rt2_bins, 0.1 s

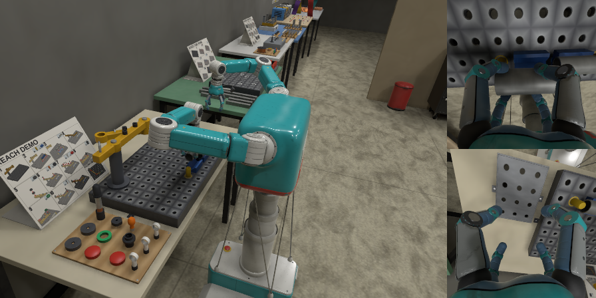R 395 -315 180, 0 1 -100, 54 84 1, 80, tips 0 -47 123, 47 0 123, 0 47 123, -47 0 123. L 361 68 101, 1 -5 -100, 69 -72 4, 55, tips 0 34 122, 35 0 122, 0 -34 122, -33 0 123. Base. Camera -127 1242 868, 24 -83 -50, -94 -32 7

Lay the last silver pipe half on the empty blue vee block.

0 128 128 128 128 128 128 93 128 128 128 128 128 128 128 128 128 128 128 128 127 127 124 129 130 128 174 128 128 128 128 128 128 128 128 128 128 128 128 128 128 128
